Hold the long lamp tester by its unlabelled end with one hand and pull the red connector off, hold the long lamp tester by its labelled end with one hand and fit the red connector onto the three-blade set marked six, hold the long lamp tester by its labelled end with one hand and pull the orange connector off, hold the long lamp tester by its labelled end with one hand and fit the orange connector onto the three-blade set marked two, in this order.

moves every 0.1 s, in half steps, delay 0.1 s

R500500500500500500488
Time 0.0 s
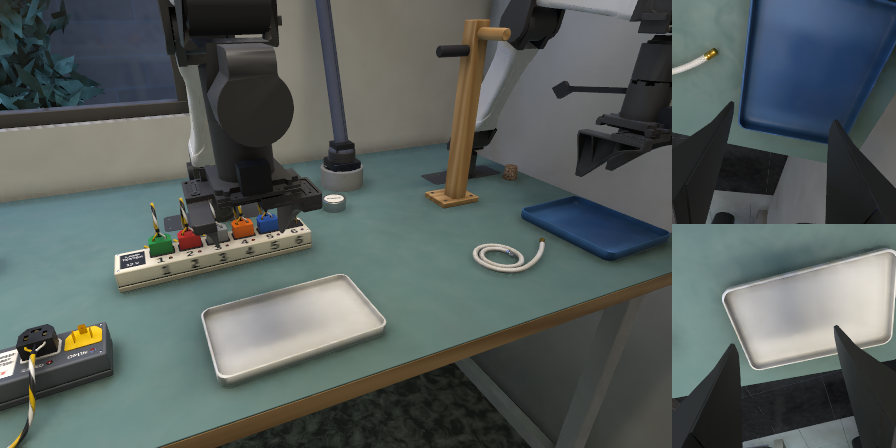C527 R474560358501600500593499538075 L611560416500600499592501539075

R494500504 L496498498498502500500
R488502510498498500486 L492496498494504502500
R474504519496498498500 L478492494484508502500
R457504527492496498487 L460484489474514503500
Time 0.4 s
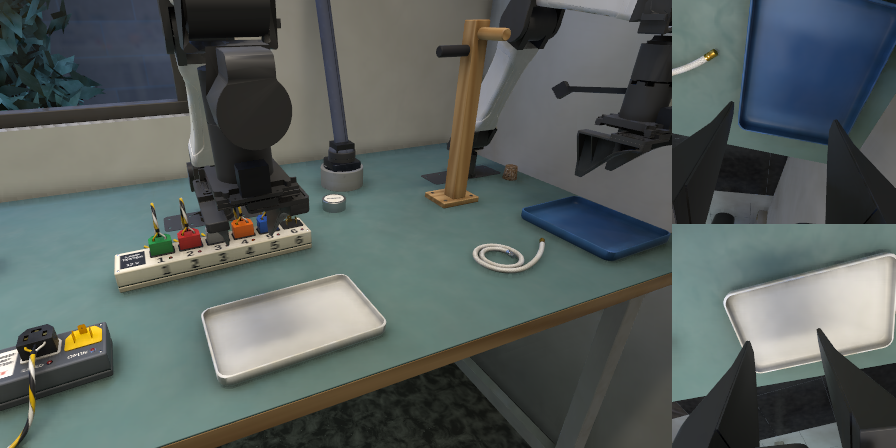C527 R473560360501600500593499538050 L610560416500600499592501539075

R445506537490494496500 L436478479464520505500
R439506543490492496500 L419478466456524507500
R435508547490490496500 L403476452452526505500
R433512551488490494500 L391476438452526503500
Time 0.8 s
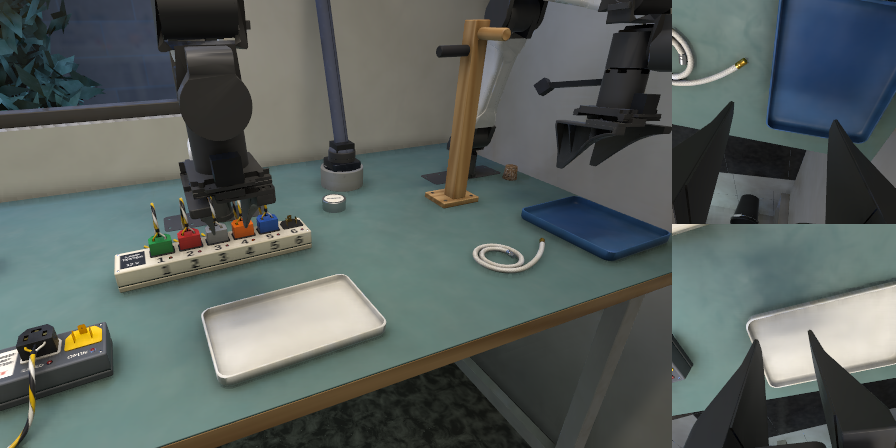C527 R464560367501600499593499538037 L601557416497599486595507530075

R433514553 L383472426452526499500
R433514553488490494500 L382472420456524497500
R437516551 L378470421458522497500
R441518551490488496500 L375470429462520497500
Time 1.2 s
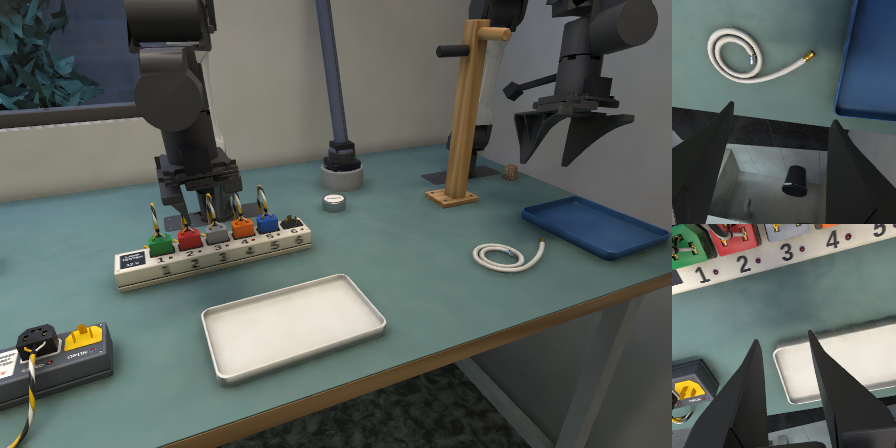C527 R453562377503600495592499539037 L583553408493594467599511512075

R451522547490490496500 L375470439466520497500
R463524541492490496500 L371468451470520497500
R475524534 L373468463472520495500
R484524524 L374466475474520495500
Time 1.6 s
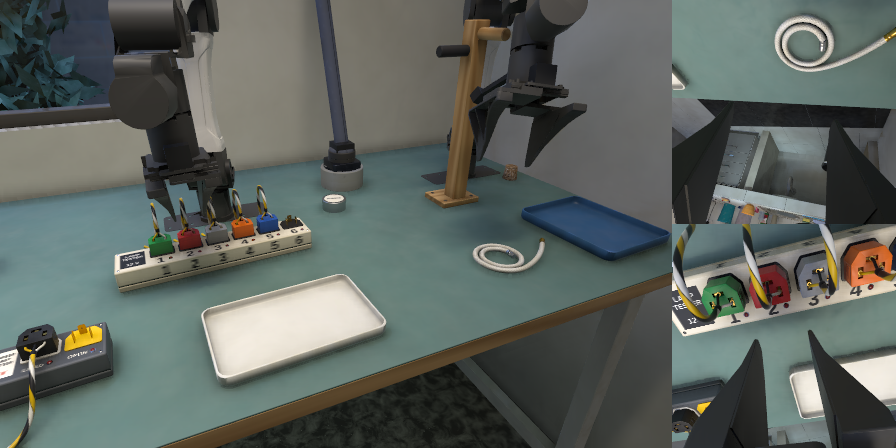C527 R445565386503600493591500541037 L563550401488589456599511496075

R490522518 L380470492476520496500
R492518512 L386472508478522496500
R496512508 L402476516482518496500
R496506504498498500500 L424482518486514498500
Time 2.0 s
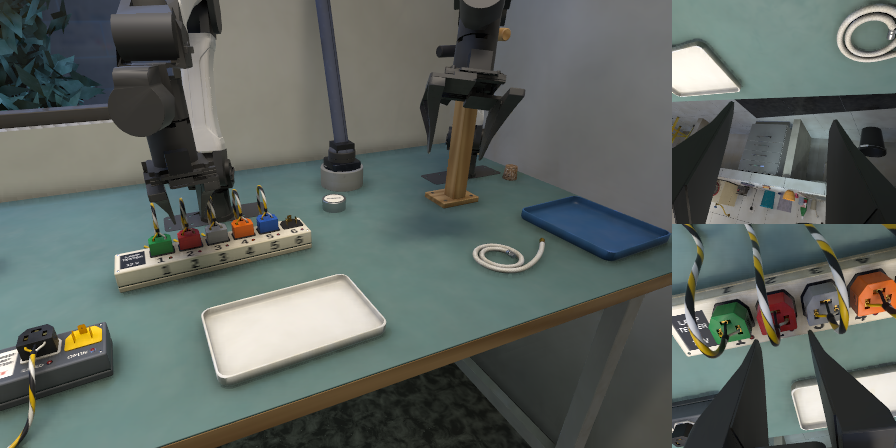C527 R443568390504600493591500542037 L543546402483584449598508481075

L452490513490506498500
hold
hold
hold
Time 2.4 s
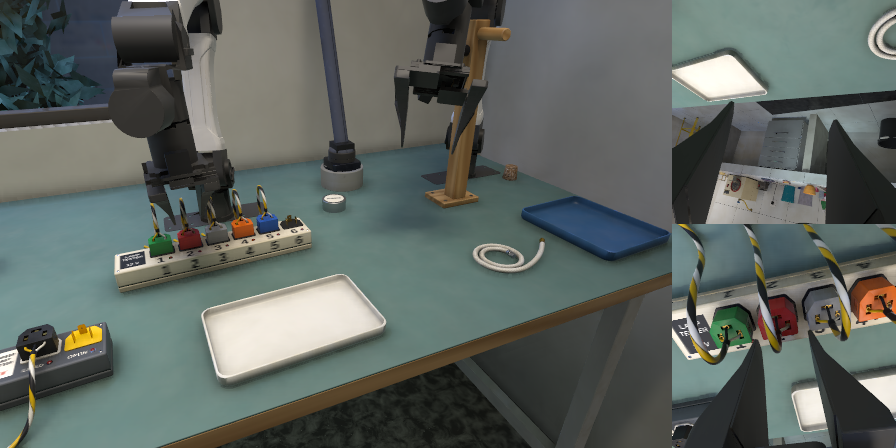C527 R442569390504600492591500542037 L535545405481583447597506475075

R498502498
R494506498496500504500
R488512498492502508500
R488520496
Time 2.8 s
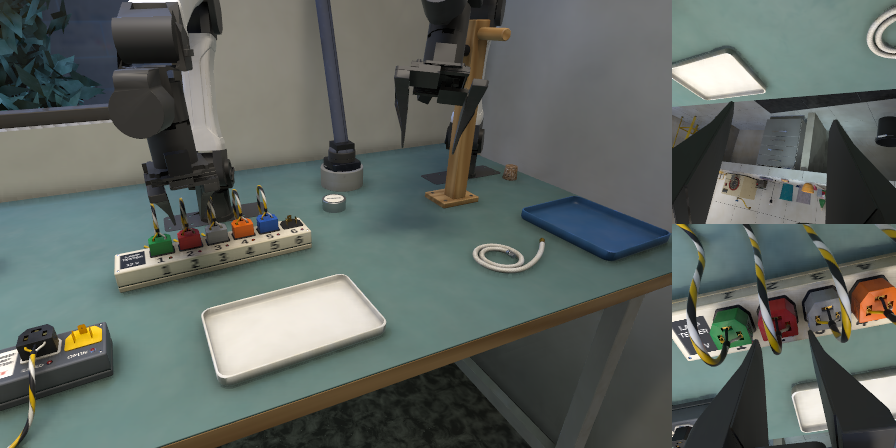C527 R442569391504600492591500542037 L535545404482583447597506476075

R488524494492502508500
R492520494
R496512494496500502500
R498504494
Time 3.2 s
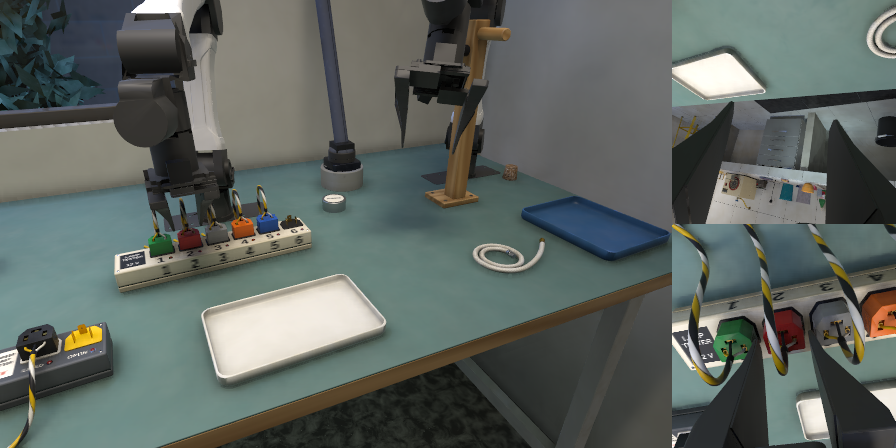C527 R441572391501600491591503542037 L535545404482583447597506476075

hold
hold
R500502496500500500500 L484496502496502500500
R500504494502500502500 L466498511494506500500
R500508496 L437504527492514500500
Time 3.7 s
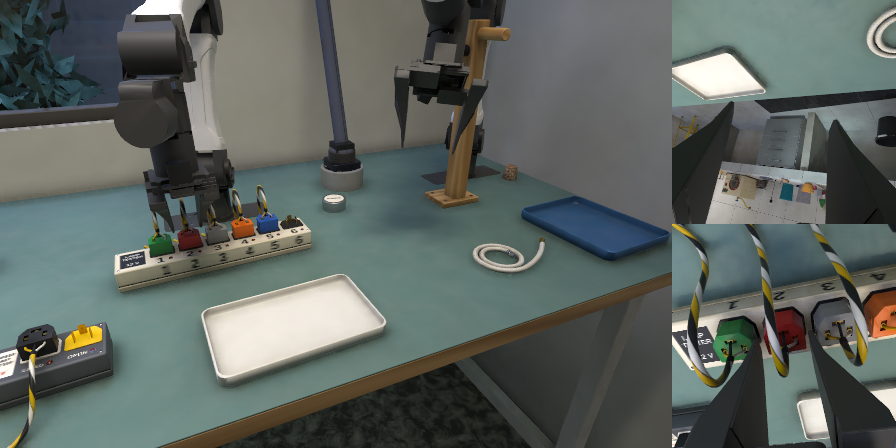C527 R441573391501600490591503542037 L534545405482583447597505475075

R500512496498500500500 L411512540488520500500
R500518494 L391524550484526500500
R500524492494500500500 L381534554482528502500
R500524488492500500500 L381542550478530504500
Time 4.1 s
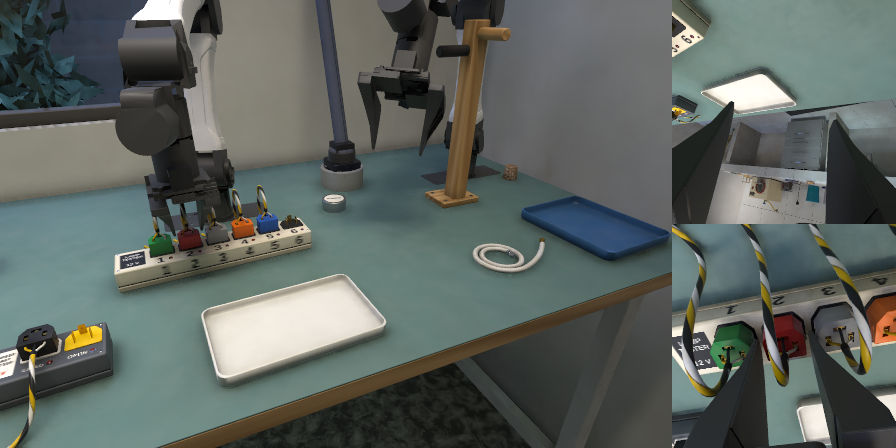C527 R441575392501600492591503542037 L521548413476582448593503462075

R500522486492500500463 L383546546476532508500
R500516486492500500500 L389550540474532511500
L393550534472532513500
R502508488 L409542524474528515500
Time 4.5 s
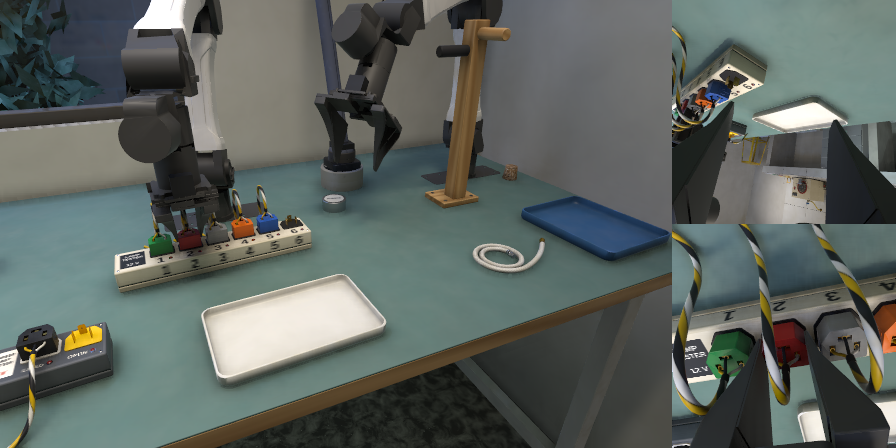C527 R441577391501600490591503542031 L505559424467579448584500446075

L428526511476522516500
L450510497
L466498489
hold
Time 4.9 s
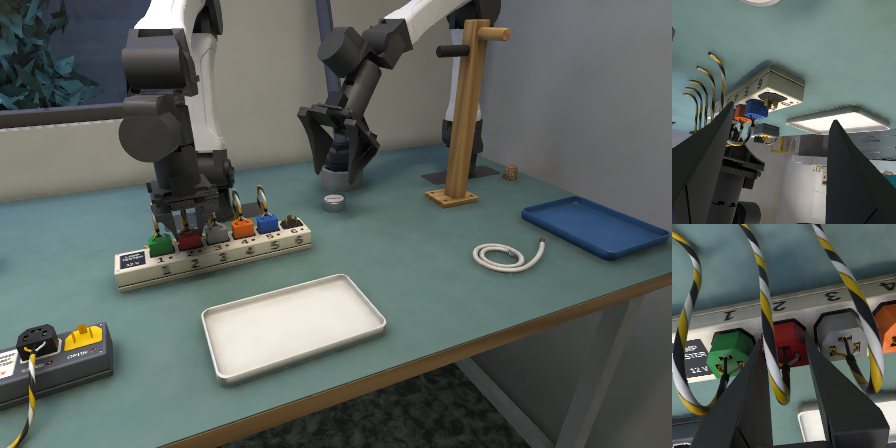C527 R441577391501599490590503542031 L496564428457573447578499437075

hold
R504506492496498500500 L490502492494500502500
R508504496498494500500 L490508494
R516502502500486500500 L488514496494502500500
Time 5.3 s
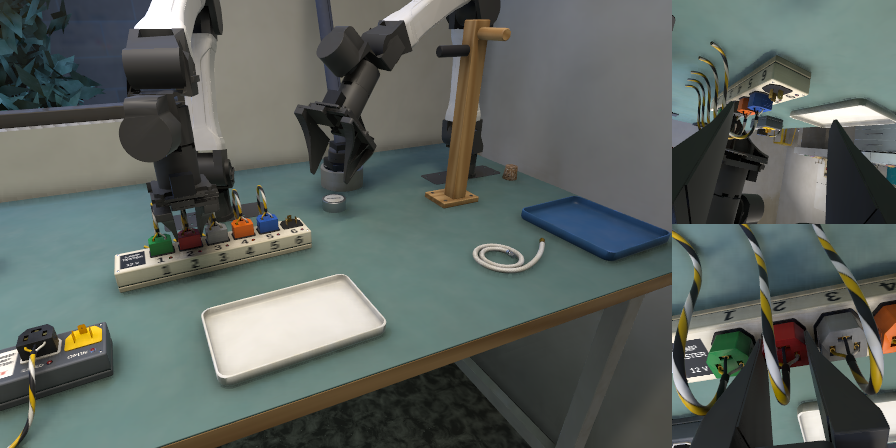C527 R441577391501599490590504543031 L495564427455570445577499437075

R526500507502476500500 L486516496
R540500511504468498500 L484516494492502502500
R552500515504462494500 L482516492
R560502521506458492500 L480514492
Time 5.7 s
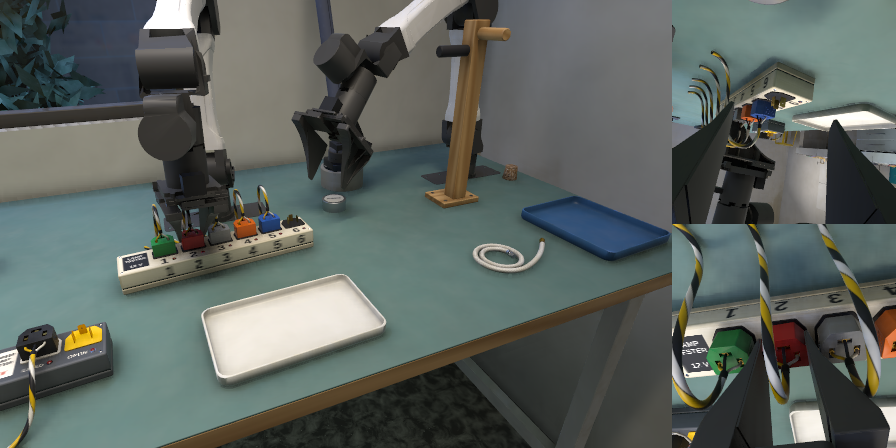C527 R444577391498599488586508550031 L493567427455570445577498436075

R562504523506458492500 L480514492492502504500
R564504521506458492500 L482514494
R564506519506458492500 L482514496492502502500
R566504517504458492500 L482514496
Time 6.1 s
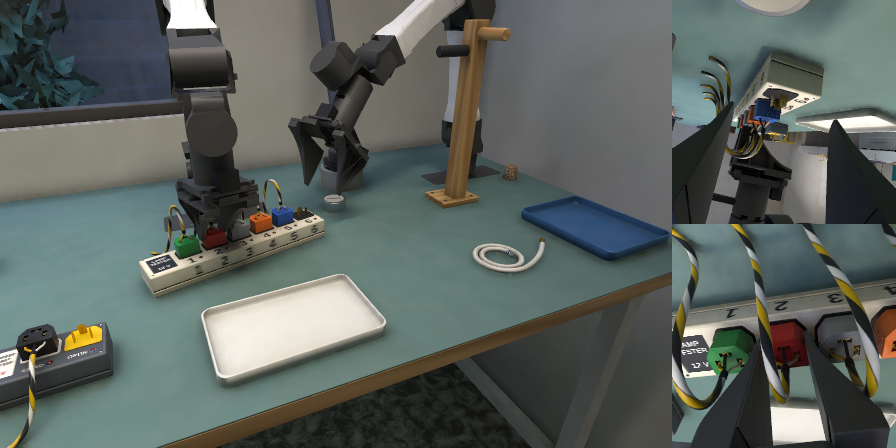C527 R452577393500599488576507565031 L491570427454569444576498435075

R564504515504460492500 L482512496
R556504513504464492500 L488510496
R544504509504472492500 L494508498
L496504500498500502500
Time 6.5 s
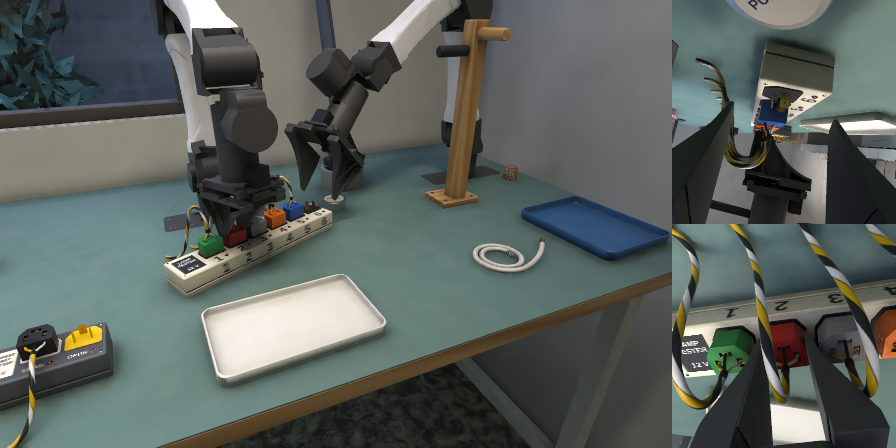C527 R459577394502599488565507576031 L489572428454568443576497435075

R522504504504484492500
hold
hold
R504506504508496492500 L496500494
R494508504510504492500 L494504490
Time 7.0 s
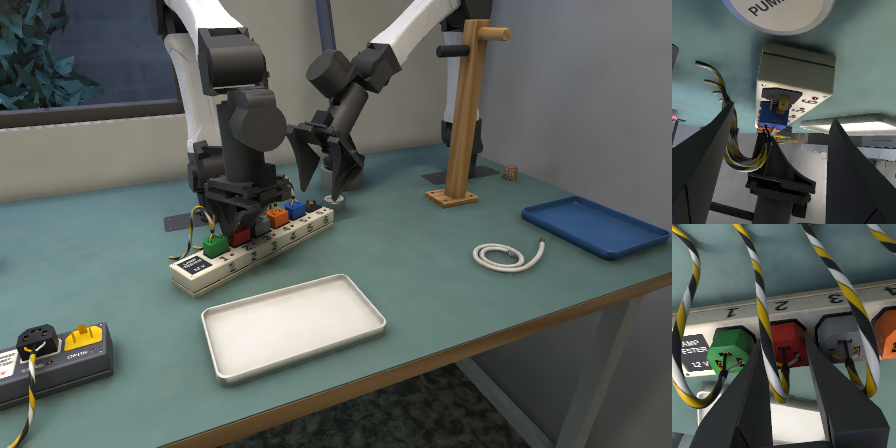C527 R460577394502599488563508577031 L489572428454568443576497435075

R492508504510504492500 L492512482498502502500
L486520478498506504500
L483524472
L477526470498508506500
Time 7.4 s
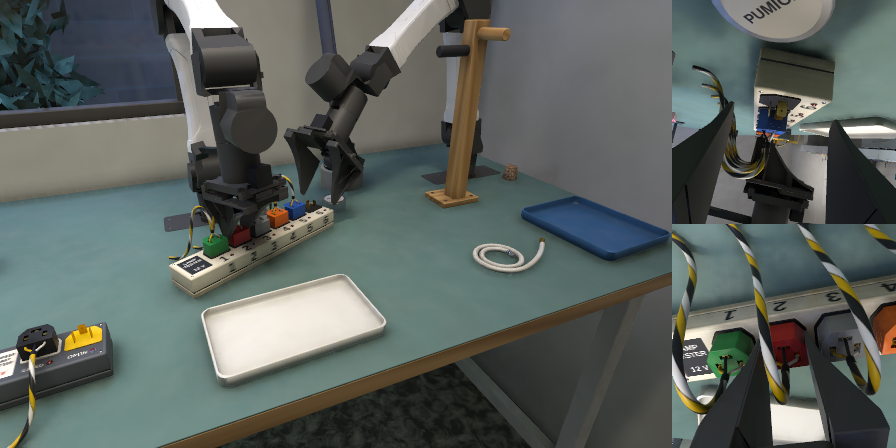C527 R460577394505599491565503576031 L489574426454569443576497435075

L475530473
L472528475
L474522479
L478514486
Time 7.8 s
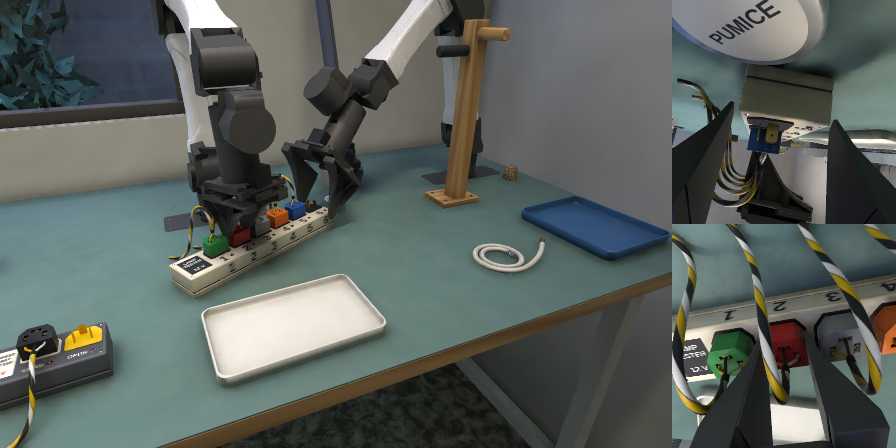C527 R460577394506599491565503576031 L488580423453569445575497434075

L482506490
L486500492
hold
L492496494498502502460
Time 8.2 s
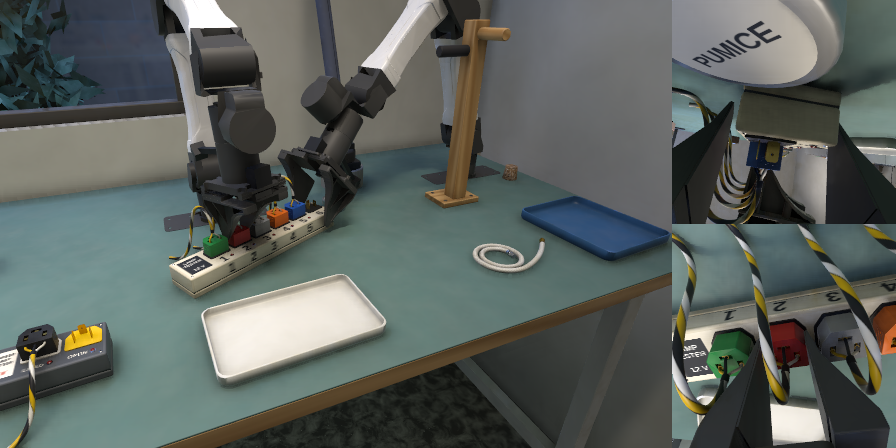C527 R460577394506599491565503576031 L486582422452568445574498433075

L492496496498502502460
L494496496498502502460
L492496498498502502490
L492496498498502502490
L492498498498502502490
L494498496
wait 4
R498500502512500492500 L496502498
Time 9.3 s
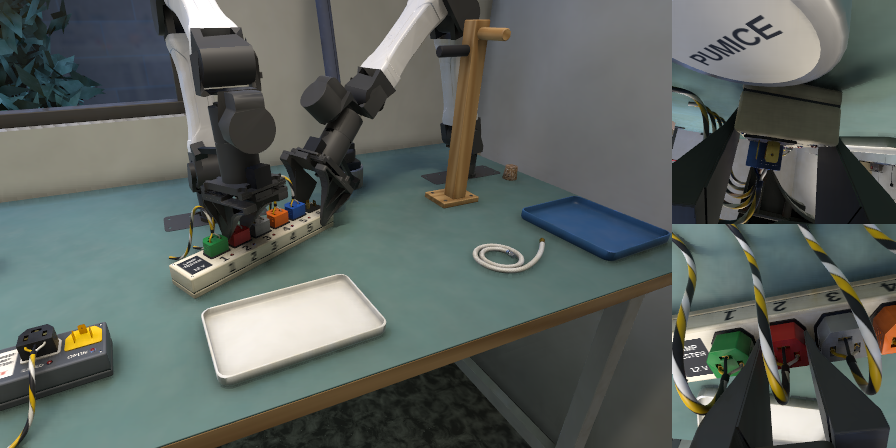C527 R460577394506599491565503576031 L486582421452568444574498433060

R498494500516500486500 L500506498500500500500
R500492500508500492500
R502494502492498506500
R502494502478498520500
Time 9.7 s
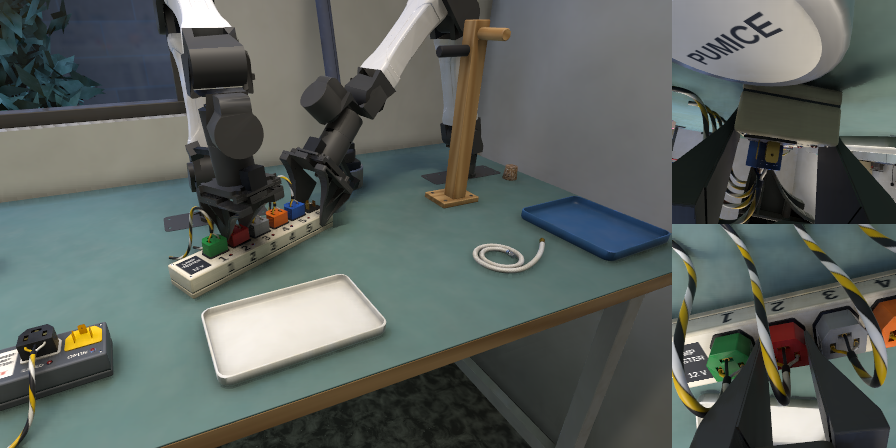C527 R459577394509599496566497575031 L486582421452568444574498433060

R500496502472500523500
R496496502486504514500
R496496504504504496500
R494498504522502482500
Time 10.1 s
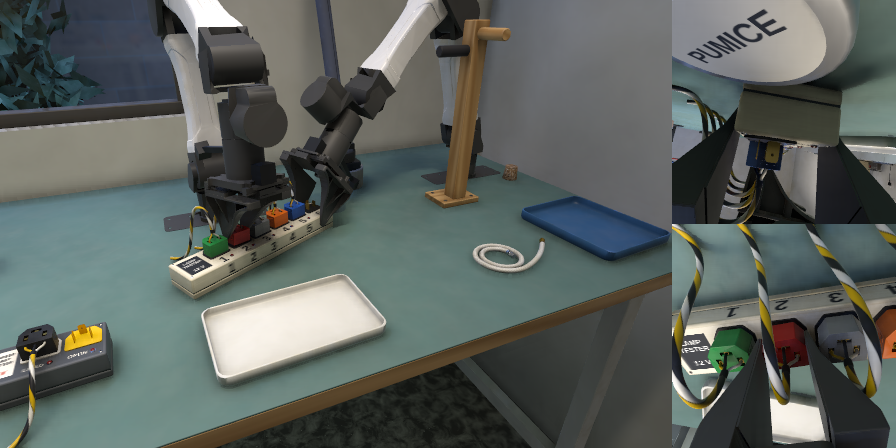C527 R460576393501599485564511576031 L486582421452567444575498434060

R498496506530500477500
R502496506516496486500
R504496504498496502500 L502506502
R506496504480496518500
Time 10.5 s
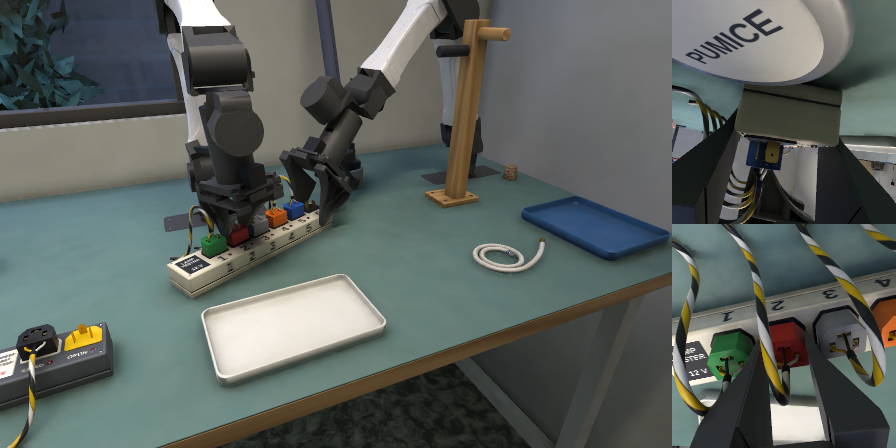C527 R459576394509599495566498575031 L485582421452567444574498433060

R502496502474500523500
R498496502486504512500
R496498502506504496500
R496498504524502482500
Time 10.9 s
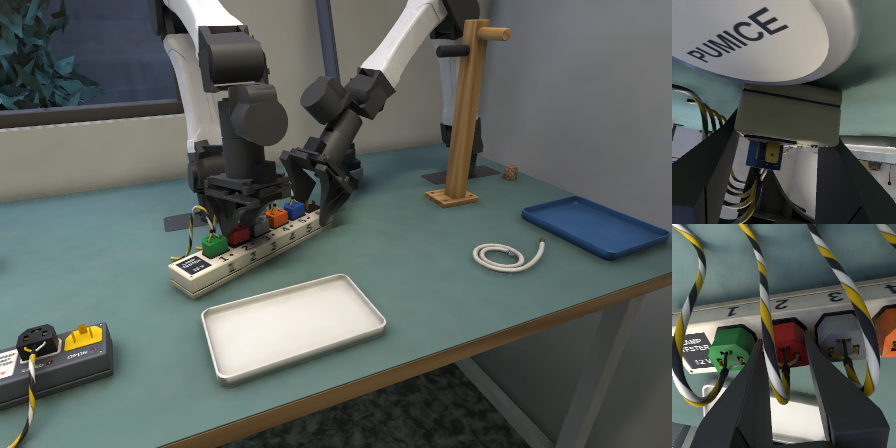C527 R460576393501599484564511576031 L485582421452567444575498434060

R500496506530500477500
R504496506516496486500
R506496506496496502500
R506496506480496516500
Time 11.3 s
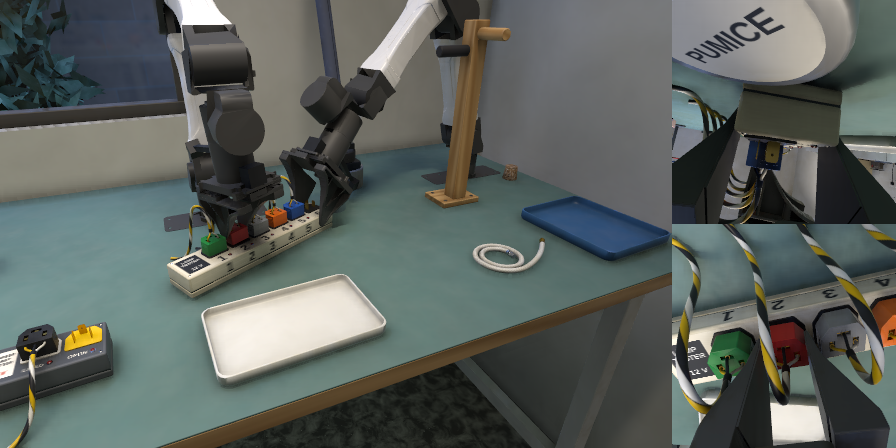C527 R459576393508600495566498575031 L485582421451567444574498433060

R502496504474500521500
R500496504488504512500
R498498504506504496500
R498498504524504482500
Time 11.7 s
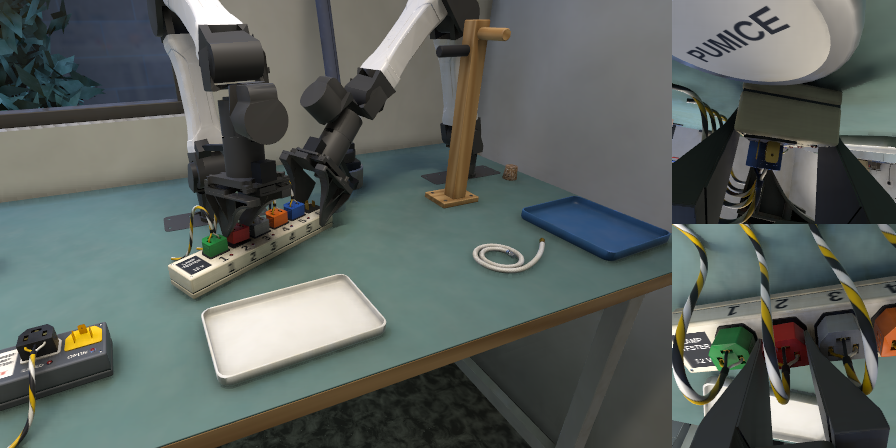C527 R460575393501599484564512576031 L485582421452567444575498434060

R500498506530500477500
R504496506518496486500
R506496506498496500500
R504496504480498516500
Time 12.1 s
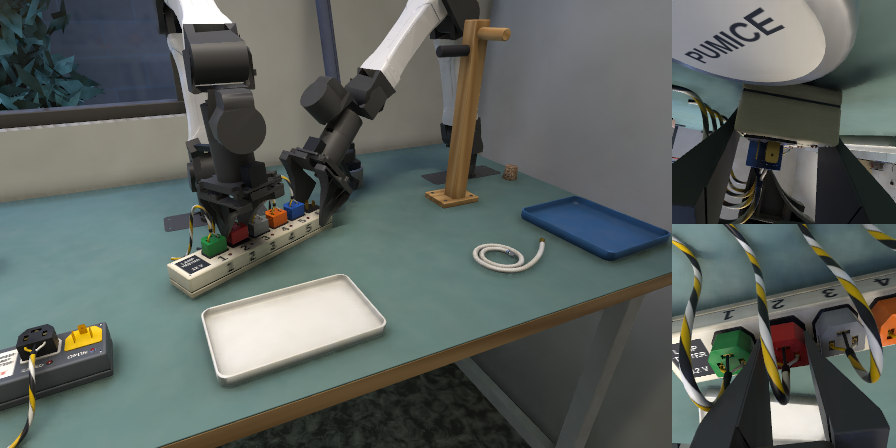C527 R459575393508600495566499575031 L485582421452567444574498433060

R500496504474500521500
R498496502486504512500
R496496504506504496500
R496498504524502482500
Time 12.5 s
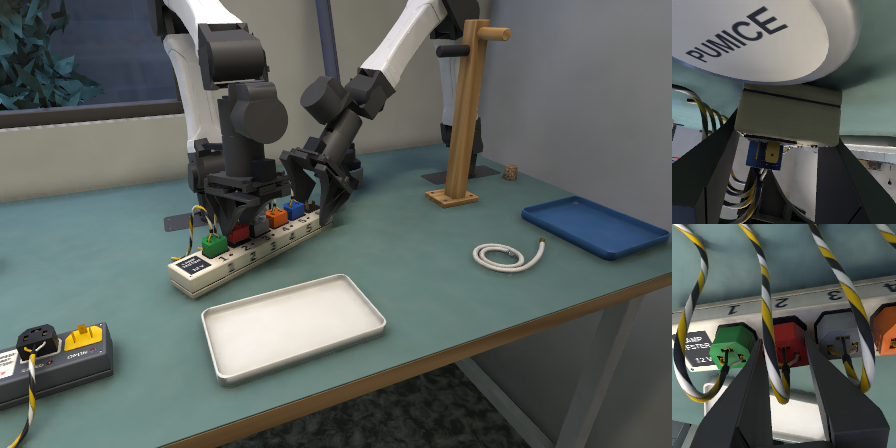C527 R460575393501599484564511576031 L485582421452567444575498434060

R500496506530500477500
R502496506516496486500
R506494506496496502500
R506494506480496516500
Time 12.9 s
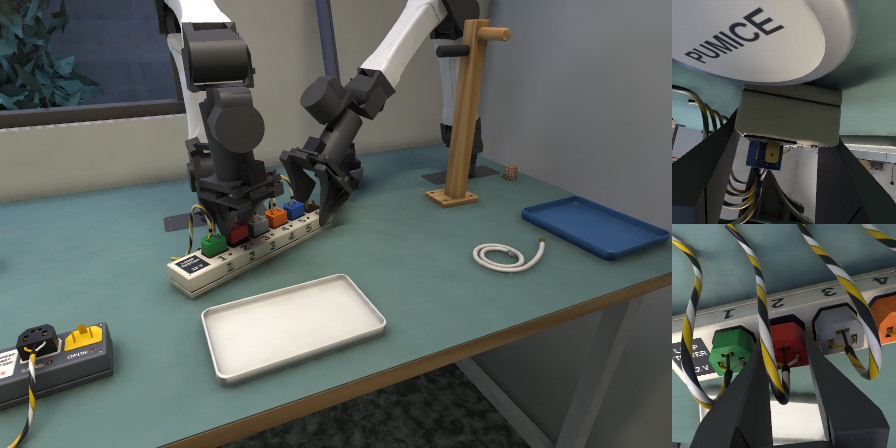C527 R459575393509599495566498575031 L485582421452567444574498433060

R502494504474500521500
R500496504488504512500
R498496504508506496500
R496496506524504482500
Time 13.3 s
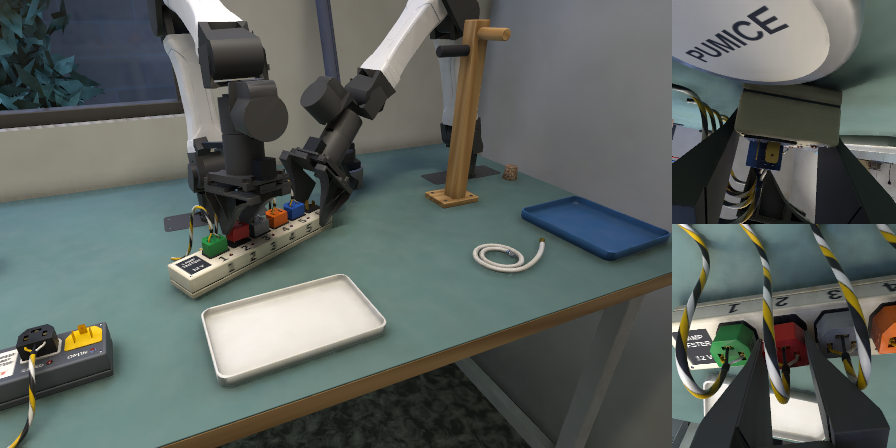C527 R460574393501599484564512576031 L485582421452567444575498434060

R500494508531500475500
R502494508516496486500
R504494508498494502500
R504492506482496518500
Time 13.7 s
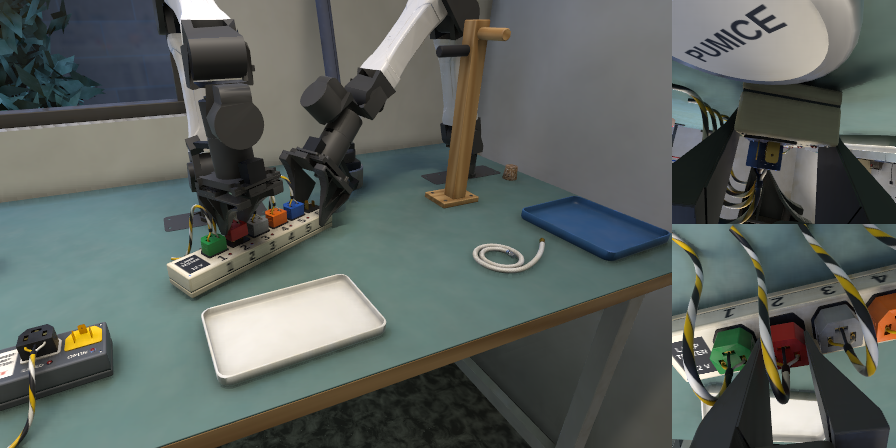C527 R459574393509599494566499575031 L485582421451567444574498433060

R500492504472500523500
R498494502476506520500
hold
hold
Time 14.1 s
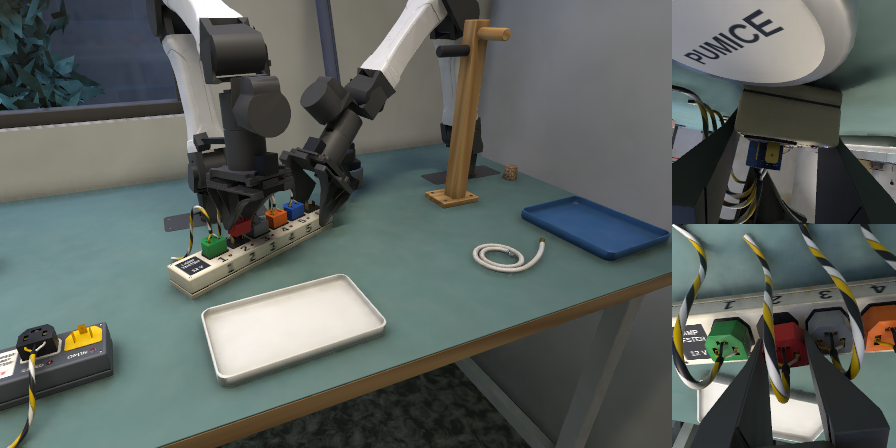C527 R460573395501599484562512578031 L485582421452567444574498433060

hold
hold
R498496498502504500500 L504508502504500496500
R498490500506504496500 L504508500506500494500
